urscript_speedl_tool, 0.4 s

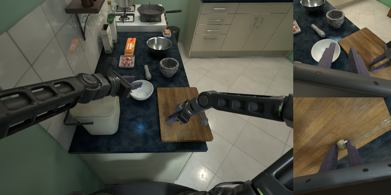R 123 668 428, -46 86 21, -48 -4 -88, 23. L -47 436 467, 48 55 69, 74 16 -65, 33. Camera 705, 0 75 66, 100 0 0

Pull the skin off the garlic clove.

speedl(in_tool([0.001, -0.001, 0.000, 0.00, 0.00, 0.00]), a=5) # right
rq_move(231) # right
speedl(in_tool([0.000, 0.000, 0.000, 0.00, 0.00, 0.00]), a=5) # left
rq_move(177) # left
